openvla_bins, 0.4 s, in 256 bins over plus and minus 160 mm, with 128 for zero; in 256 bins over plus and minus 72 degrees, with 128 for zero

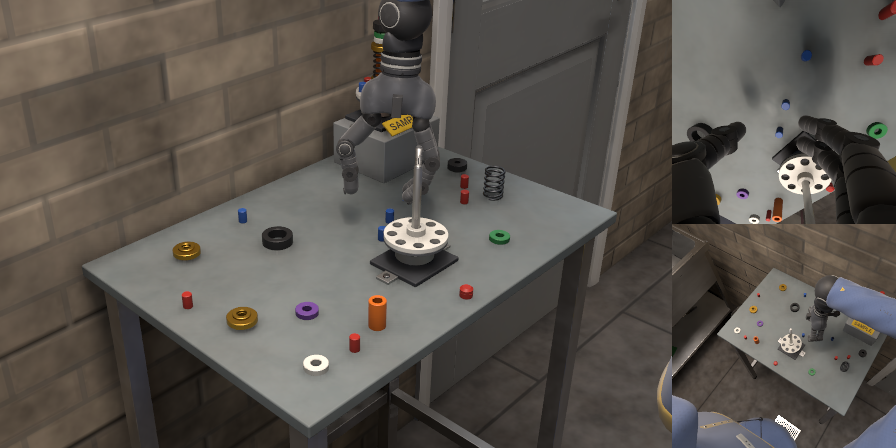R 85 -60 1326, -5 92 39, 99 9 -8, 68, tips 0 -62 177, 15 28 178, -15 29 178. Camera 686, -1 -87 -50

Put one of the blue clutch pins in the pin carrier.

122 131 147 131 129 129 84 128 140 128 128 125 128 128 125 128
